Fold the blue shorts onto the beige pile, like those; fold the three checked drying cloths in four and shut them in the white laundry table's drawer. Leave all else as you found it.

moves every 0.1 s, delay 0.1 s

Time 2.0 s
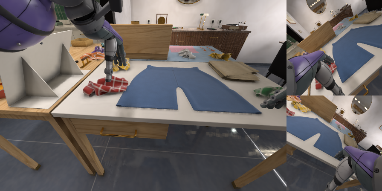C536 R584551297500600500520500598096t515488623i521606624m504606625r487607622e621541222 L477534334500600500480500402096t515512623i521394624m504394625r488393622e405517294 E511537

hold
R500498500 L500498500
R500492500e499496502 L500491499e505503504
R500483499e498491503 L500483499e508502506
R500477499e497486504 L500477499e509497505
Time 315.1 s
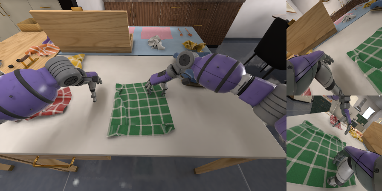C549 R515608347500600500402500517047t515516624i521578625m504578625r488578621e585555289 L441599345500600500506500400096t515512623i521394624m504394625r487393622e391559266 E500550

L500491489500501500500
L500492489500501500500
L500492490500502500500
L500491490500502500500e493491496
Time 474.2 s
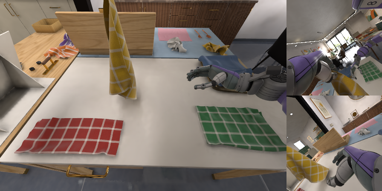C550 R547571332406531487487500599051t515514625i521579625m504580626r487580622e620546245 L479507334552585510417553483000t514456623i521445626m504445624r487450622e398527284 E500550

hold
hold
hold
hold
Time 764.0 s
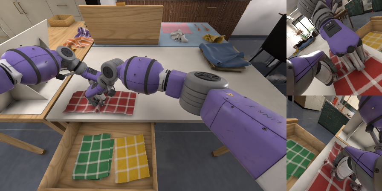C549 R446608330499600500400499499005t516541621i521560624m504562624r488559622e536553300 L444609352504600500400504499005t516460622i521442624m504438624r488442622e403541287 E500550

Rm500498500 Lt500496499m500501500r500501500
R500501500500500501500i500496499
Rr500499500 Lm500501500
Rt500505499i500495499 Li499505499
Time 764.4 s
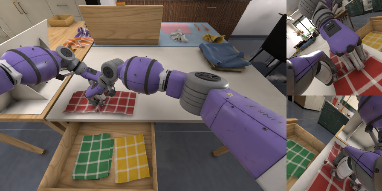C549 R446608330499600500400499500004t516541622i521560624m504561624r488559622e536553300 L444608352505600500400505499005t516460622i521443624m504438624r488443622e403541287 E500550

Lm500502500
R500501500
Rm500498499r500499500 L499501500t500495499r500501500
Rt500506498i499495498m500497499r500498500 Li500506499
Lt500494498i500506498
Lt500494498m500502500r500501500
Lt500493498i500506498r500502500
hold
Lm500502499
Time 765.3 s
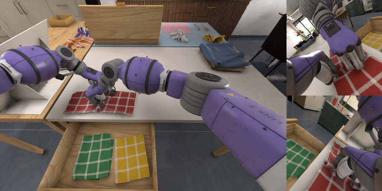C549 R446608330498600500400498500002t515542622i520559624m504560624r488557622e536553300 L444608352505600500400505499003t516460622i521443625m504440625r488445622e403541287 E500550

L499501500i499507498
L500500499t500493498
L500499499500500501500
L500498500i500507498m500502500
L500497501t500496498i500505498r500499500
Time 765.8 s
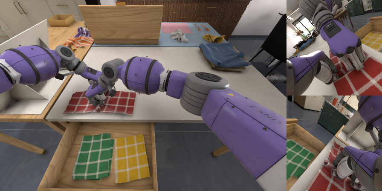C549 R446608330498600500400498499002t515542622i520559624m504560624r488557622e536553299 L444608352505600500400505499003t516460623i521443625m504441624r488446622e403541287 E500550

L501497501t500501500i500501499m500500501r500496500
L502497500500500501500t499509501i500494500m500496500r500491500
L503498500t499507502i500496501m500498501r500494500
L503499500t499512501i500491500m500494500r500491500
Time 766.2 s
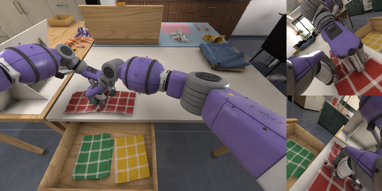C549 R446608330499600500400499499002t515542622i520559624m504560624r488556622e536553299 L445607352504600500400504499009t515464623i521441625m504439625r488440622e403540287 E500550

L503500500t500504501i500497500m500499500r500498500
L502499500t500507500i500494500m500494500r500493500
L502499500t500501500i500499500m500498500r500499500e500495501
L502500500t500504500i500495500m500495500r500495500
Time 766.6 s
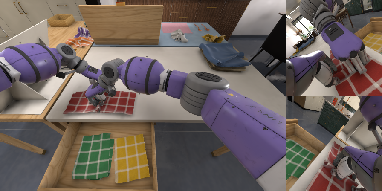C549 R446608330499600500400499499002t515542622i520559624m504560624r488556622e536553299 L446606352504600500400504499022t515472624i521435625m504435625r488434622e403539287 E500550

Li500497500
L501500500
hold
hold
hold
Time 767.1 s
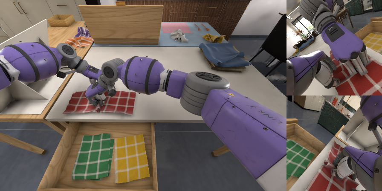C549 R446608330499600500400499499002t515542622i520559624m504560624r488556622e536553300 L447606352504600500400504499029t515475624i521431625m504431625r488431622e403538288 E500550

L500502500
L500504500
L500505500
L500504500
L500504500
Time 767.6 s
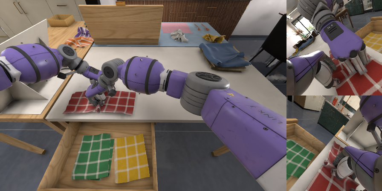C549 R446608330499600500400499499002t515542622i520559624m504560624r488556622e536553300 L447607351504600500400504499029t515475624i521431625m504431625r488431622e403539288 E500550

L500504500t500499500r500502500
L499504499i500501500m500501500
Lt500496500i500502500r500505500
L498504500t501491498i500504499m500502499r500505500
Lt501487497i500507498m500503499
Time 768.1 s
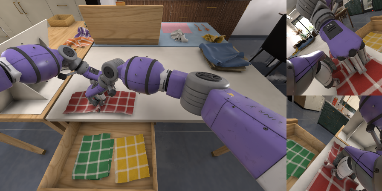C549 R446608330499600501400499499002t515542622i520559624m504560624r488556622e536553300 L446608352503600500400503499027t515474624i521432625m504432625r488433622e403539288 E500550

L499503499t501487497i500507498m500504499
L499502499t501492498r500501500
L498502500500500499500r500501500
Lt500497499i500503500m500502500r500502500
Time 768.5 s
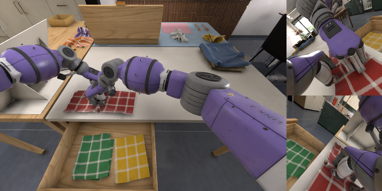C549 R446608330498600500400498499002t515542622i520559624m504560624r488556622e536553300 L446608351503600500400503499010t516462622i521438624m504435624r488437622e403539287 E500550

L499501500
L498501500m500502500r500502500
Lt500497500m500502500
L498501500i499503500r500502500
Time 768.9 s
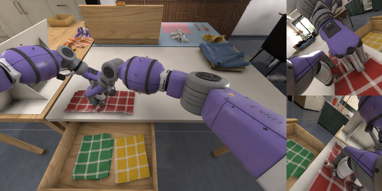C549 R446608330499600501400499499002t515542622i520559624m504560624r488556622e536553300 L445608351504600500400504499008t516461621i521440624m504437624r488439622e403540287 E500550

Lt500496500m500502500
L498502500t500496499i500504499m500502500r500502500
L498502500t501495499i500505499m500503500r500502500
L498502500m500503499r500502500
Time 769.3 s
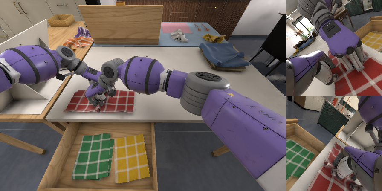C549 R446608330499600501400499499002t515542622i520559624m504560624r488556622e536553300 L445608351504600500400504499006t516460622i521440625m504438625r488441622e403540287 E500550

L498502500i500505499
L498502500t500495498i500506498m500503499r500502500
L498502500
hold
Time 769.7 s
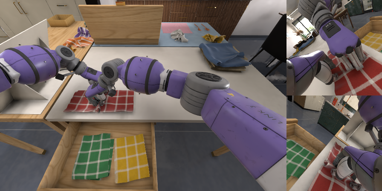C549 R446608330498600501400499499002t515542622i520559624m504560624r488556622e536553300 L444608351504600500400504499004t516459622i521441625m504439624r488443622e403540287 E500550

hold
L499501500
hold
L499501500500500499500
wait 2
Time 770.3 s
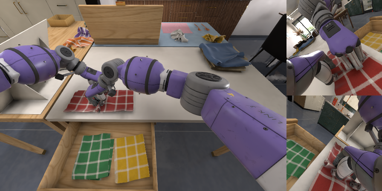C549 R446608330498600500400499499002t515542622i520559624m504560624r488556622e536553300 L444608351505600500400505499004t516459622i521441624m504440625r488444622e403540287 E500550

R499498500t501506498i500495499 L500499500t500494498
R499495500 L501497500499500501500m500503499
R499492500 L501493500
R499489500t501507498i500494498m500498500 L502489500500500501500i499506498
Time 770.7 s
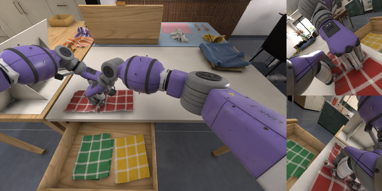C550 R446607330499600500400499499002t515543622i520558625m504560624r488556622e536552300 L444607351505600500400505499003t516459622i521441624m504440624r488444622e403540287 E500550

R499487500r500499500 L501486500
R499485499 L501485500500500501500t501494498
R499484499500500499500i500494498m500497499e500488503 L501484500500500501500
R499483499t501508497r500499500e500487503 L501484499
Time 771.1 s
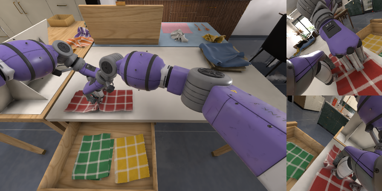C549 R446602330499600501400499499001t515543622i521558625m504559625r488556622e537550300 L445602351504600500400504499003t515459622i520441624m504441624r488444622e402537286 E500550

R499483499e500489503 L500483498500500501500
R499485498e502493502 L500485498
R500486498e501492503 L500486499
R500488498 L501488499
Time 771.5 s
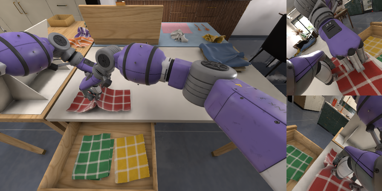C549 R445596329499600501400499500001t515543622i521558625m504559625r488555622e537546302 L445596351502600500400502499003t516459622i520441624m504441624r488444622e400533286 E500550

R500491499 L500491499
R499494499 L500493499
hold
R500499499
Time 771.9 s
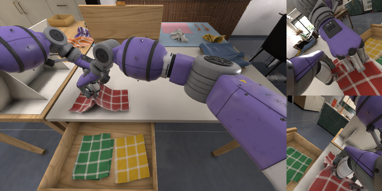C550 R445591329499600501400499500001t515543622i521558625m504559625r488555622e538543302 L445592350502600500400502499003t516459622i520441624m504441624r488444622e399531285 E500550

hold
hold
hold
R500496500 L500495500
R500490500 L500490499500500501500
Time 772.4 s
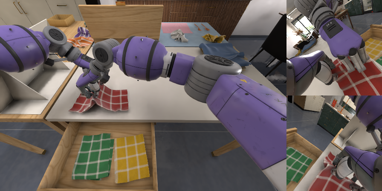C550 R445591328499600501400499499001t515543622i521558625m504559625r488555622e538543302 L445591350502600500400502499003t516459622i520441624m504441624r488444622e399531285 E500550

R500483498 L500483498e497488497
R500479496 L500479496500500501500e496487497
R499473494 L501473494500500501500e495485496
R499471491 L500471491e493486494
